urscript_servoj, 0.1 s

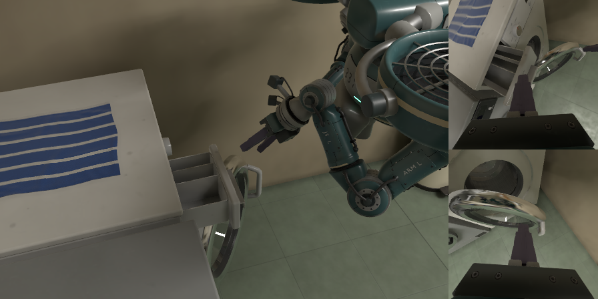R joints -36 35 -16 124 -15 -59 -101, 235 -275 669, 55 -20 -81, -54 -83 -16, 0. L joints 35 -2 -45 119 15 -104 171, 356 -58 893, 52 -38 -77, -83 -46 -33, 0. Torso joints 478. Camera 610 690 1595, -19 -72 -67, -96 28 -2
servoj([-0.6214, 0.6142, -0.2718, 2.1695, -0.2561, -1.0305, -1.7643]) # right
rq_move(255) # right
servoj([0.6074, -0.0333, -0.7929, 2.0780, 0.2670, -1.8205, 2.9819]) # left
rq_move(255) # left
set_torso([0.478])

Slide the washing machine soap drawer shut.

servoj([-0.6231, 0.6177, -0.2693, 2.1778, -0.2520, -1.0364, -1.7656]) # right
servoj([0.6139, -0.0356, -0.7918, 2.0775, 0.2708, -1.8267, 2.9843]) # left
set_torso([0.453])
